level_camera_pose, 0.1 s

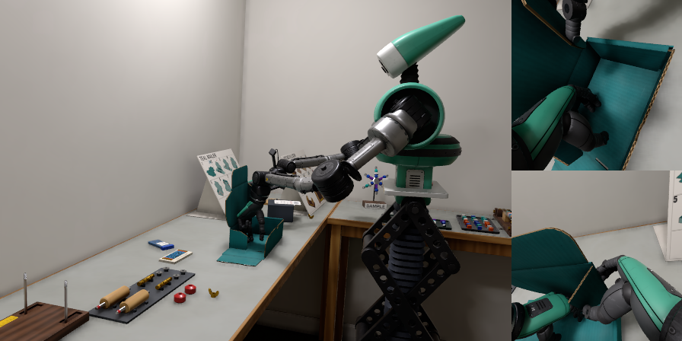R -8 360 1771, -21 61 -77, -90 18 39, 50, tips 16 13 124, 23 77 125, 7 77 125, -10 40 66, -21 40 59. L 23 464 1649, 20 95 -23, 64 -31 -70, 47, tips 14 -19 124, 25 -82 125, 6 -80 126, -10 -40 66, -21 -39 59. Base. Camera 1292, 1 14 99, 100 -5 0
R498590693479561423410518539050t500500500i500500500m500500500r500500500l500500500 L506616662520595477564469430047t500500500i500500500m500500500r500500500l500500500 B500500500

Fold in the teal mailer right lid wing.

R497590692479561423409518538048t501502500m500501500l499500499 L507621661523594473563465431059i503480499m500497501
